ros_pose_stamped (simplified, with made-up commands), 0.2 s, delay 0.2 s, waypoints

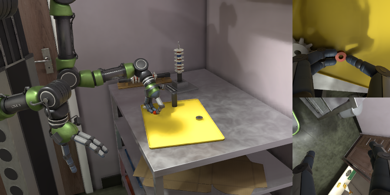R 304 -239 904, 57 -6 -82, 82 -7 57, 126, tips 0 -75 146, 12 74 147, -12 74 147. L 413 301 805, 11 -10 -99, 74 -66 15, 19, tips 0 18 129, 12 -17 130, -12 -17 130. Base. Camera 699 -939 1435, -24 89 -39, 97 22 -7
right_pose: {position: {x: 0.3035, y: -0.2388, z: 0.9038}, orientation: {x: 0.704, y: 0.643, z: 0.201, w: 0.223}}
right_gripper: {position: 0.1261}
right_thumb: {thumb_x: 0.0000, thumb_y: -0.0749, thumb_z: 0.1456}
right_index: {index_x: 0.0115, index_y: 0.0737, index_z: 0.1467}
right_middle: {middle_x: -0.0115, middle_y: 0.0737, middle_z: 0.1467}
left_pose: {position: {x: 0.4127, y: 0.3014, z: 0.8047}, orientation: {x: 0.910, y: 0.409, z: 0.031, w: 0.066}}
left_gripper: {position: 0.0187}
left_thumb: {thumb_x: 0.0000, thumb_y: 0.0185, thumb_z: 0.1289}
left_index: {index_x: 0.0115, index_y: -0.0172, index_z: 0.1298}
left_middle: {middle_x: -0.0115, middle_y: -0.0173, middle_z: 0.1297}
base: {forward: 0.0000, left: 0.0000, turn_left: 0.000}

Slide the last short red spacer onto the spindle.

right_pose: {position: {x: 0.3035, y: -0.2387, z: 0.9040}, orientation: {x: 0.704, y: 0.643, z: 0.201, w: 0.223}}
right_index: {index_x: 0.0115, index_y: 0.0736, index_z: 0.1468}
right_middle: {middle_x: -0.0115, middle_y: 0.0736, middle_z: 0.1468}
left_pose: {position: {x: 0.4124, y: 0.3012, z: 0.8038}, orientation: {x: 0.909, y: 0.411, z: 0.031, w: 0.067}}
left_gripper: {position: 0.0105}
left_thumb: {thumb_x: 0.0000, thumb_y: 0.0129, thumb_z: 0.1271}
left_index: {index_x: 0.0115, index_y: -0.0131, index_z: 0.1289}
left_middle: {middle_x: -0.0115, middle_y: -0.0135, middle_z: 0.1292}
base: {forward: 0.0001, left: -0.0002, turn_left: -0.001}
